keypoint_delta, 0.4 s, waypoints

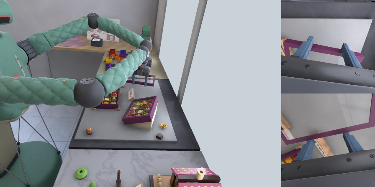R 39 528 1037, 1 100 -1, 99 -1 -16, 70. L 66 528 1204, 0 100 1, 99 0 -16, 70. Base. Camera 1428, 5 50 86, 100 -9 0

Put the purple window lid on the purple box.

R419495455513499530484500474 L474496434489500468510500528 B500500500
